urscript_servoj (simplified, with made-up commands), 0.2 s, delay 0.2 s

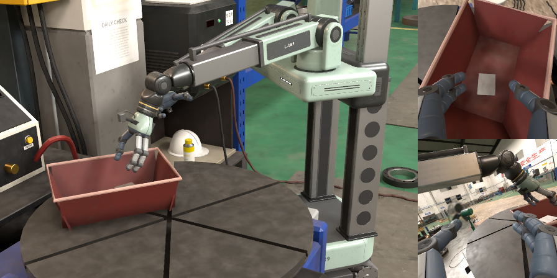R joints -12 67 189 98 -88 -5, 569 188 209, -12 99 11, 94 15 -31, 91, tips 0 -54 145, 12 53 147, -12 53 147. L joints 20 83 231 0 -53 89, 774 432 133, 47 17 -86, 33 -94 0, 76, tips 0 48 146, 12 -46 147, -12 -46 147. Torso joints 601. Camera 912 1860 739, -25 -90 -36, -96 27 -2
right: servoj([-0.2103, 1.1694, 0.189, 1.7053, -1.5326, -0.0928])
right: rq_move(72)
right: set_thumb([0.000, -0.054, 0.145])
right: set_index([0.012, 0.053, 0.147])
right: set_middle([-0.012, 0.053, 0.147])
left: servoj([0.3488, 1.4537, 0.231, 0.0085, -0.9267, 1.5584])
left: rq_move(101)
left: set_thumb([0.000, 0.048, 0.146])
left: set_index([0.012, -0.046, 0.147])
left: set_middle([-0.012, -0.046, 0.147])
set_torso([0.601])

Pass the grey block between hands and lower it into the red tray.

right: rq_move(70)
right: set_thumb([0.000, -0.055, 0.145])
right: set_index([0.012, 0.054, 0.147])
right: set_middle([-0.012, 0.054, 0.147])
left: servoj([0.3490, 1.5734, 0.227, 0.0081, -1.0471, 1.5592])
left: set_thumb([0.000, 0.047, 0.146])
